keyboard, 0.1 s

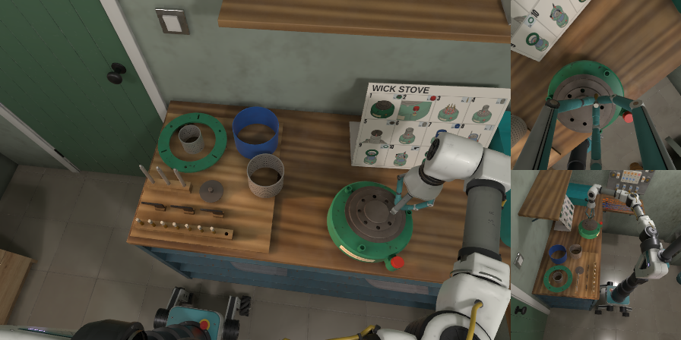R 365 862 310, 0 100 0, 17 0 -98, 6, tips 0 -9 199, 9 4 199, -8 5 199. Base. Camera 1893, -4 89 45, 100 4 0

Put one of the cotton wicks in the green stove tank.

> f8 x6
